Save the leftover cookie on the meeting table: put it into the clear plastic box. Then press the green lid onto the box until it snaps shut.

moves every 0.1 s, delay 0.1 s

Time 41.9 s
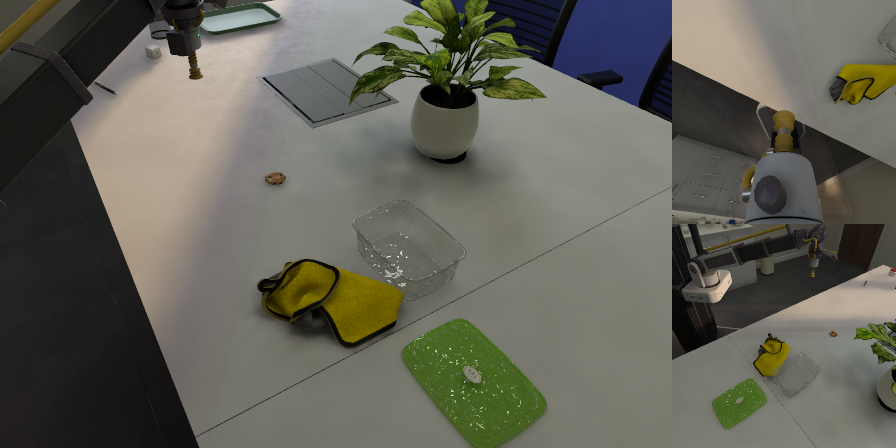C541 R438595456500600500597500477040e427556436

hold
R502505503
R504512507
R509524514
R513534521
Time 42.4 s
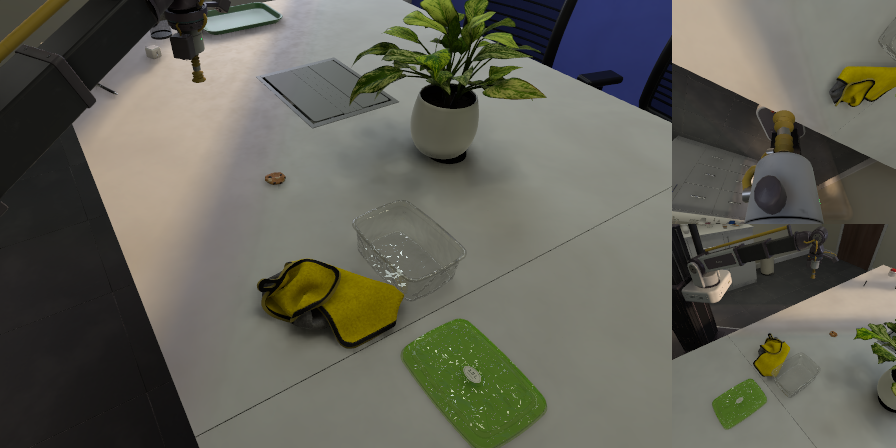C541 R439598458500600500597500477040e428558437

R516541525
R517545527
R517547528
R517547528
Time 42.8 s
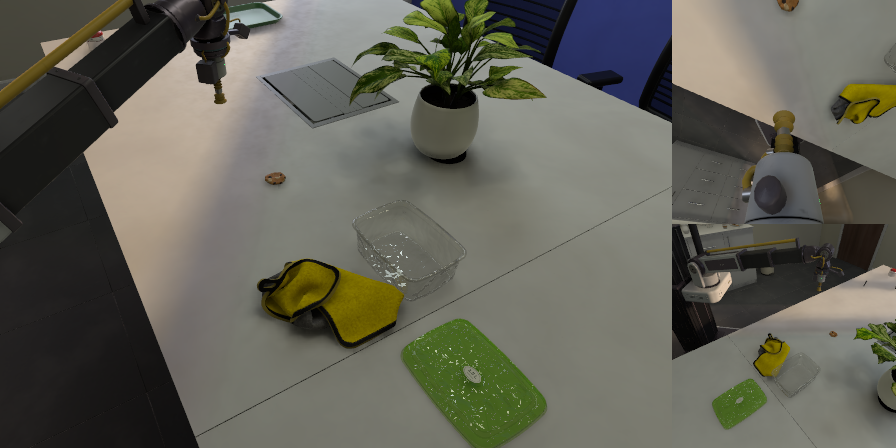C541 R445615468500600500597500477040e433571446

R516546528
R516545527
R517546528
R517547527
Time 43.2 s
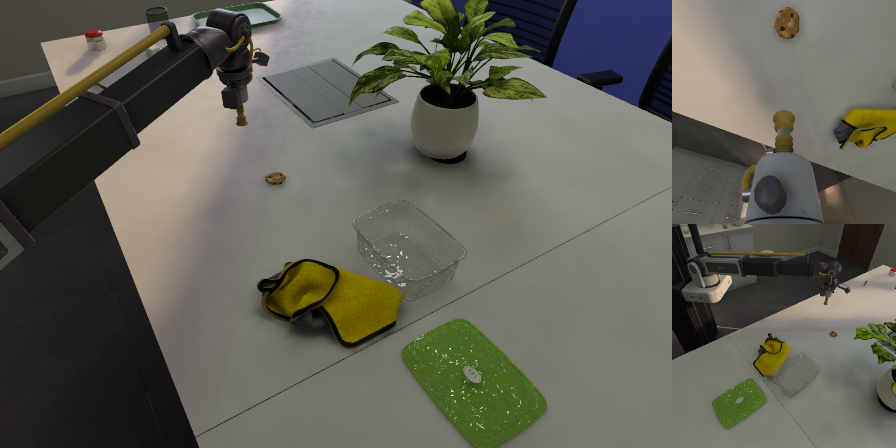C541 R452633479500600500597500477040e439587456

R517546527
R516546527
R516544526
R514539522
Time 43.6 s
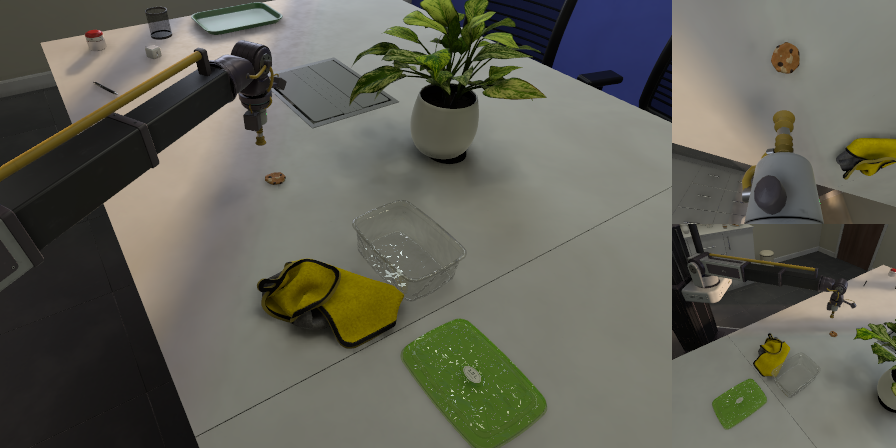C541 R458652490500600500597500477040e445603467

R511529517
R507520511
R504511507
R502506503
